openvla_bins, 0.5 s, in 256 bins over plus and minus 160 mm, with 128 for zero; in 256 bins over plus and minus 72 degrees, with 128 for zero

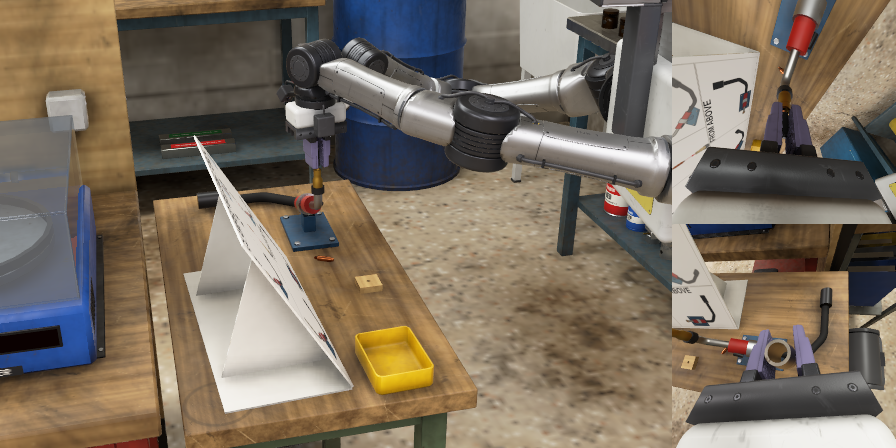R -70 -204 1822, -73 68 -8, -45 -39 80, 24. L -34 -117 1647, 1 90 44, 92 -19 35, 9. Base. Camera 829, -1 -90 -45

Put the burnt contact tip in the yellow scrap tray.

128 128 128 128 128 128 0 128 124 126 128 126 127 0 128 128 128
